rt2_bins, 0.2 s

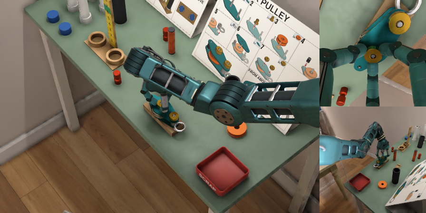R 602 74 66, 0 0 -100, 2 100 0, 22, tips 0 -19 152, 17 10 152, -16 9 152. Base. Camera -105 724 1316, 45 -41 -80, -70 -71 -3

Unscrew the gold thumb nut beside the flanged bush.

0 128 128 128 128 128 200 243 128 129 128 128 128 128 128 128 128 128 128 128
